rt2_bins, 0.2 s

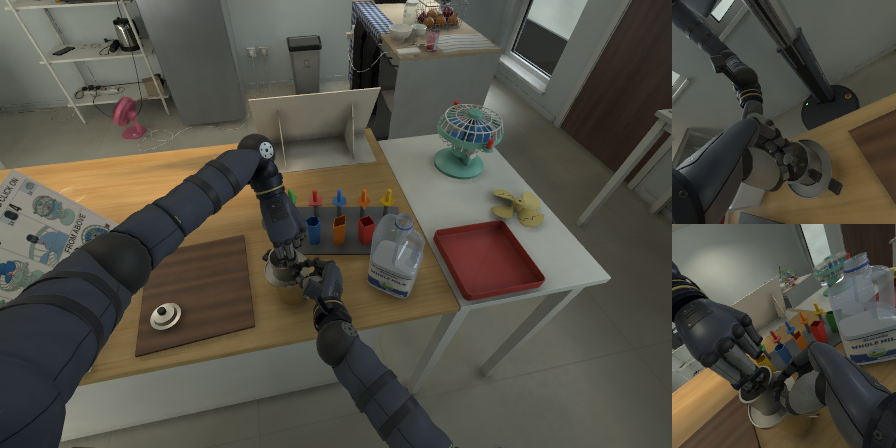R 521 161 1015, 42 80 -42, 89 -46 0, 1, tips 15 35 124, 17 57 125, 7 45 63, -10 43 56, -22 42 51. L 539 202 1042, 7 -3 -100, 82 57 4, 8, tips 18 -35 124, 23 -60 125, 6 -54 124, -10 -43 56, -22 -42 51. Base. Head 10 48. Camera 128 13 1621, 66 12 -74, 17 -99 0

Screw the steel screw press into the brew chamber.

0 128 128 128 128 128 128 254 128 128 128 128 128 128 128 128 128 128 128 128 128 128 128 128 128 128 130 128 104 255 126 132 130 128 126 129 128 125 130 128 128 128 128 128 128 128 128 128 128 128
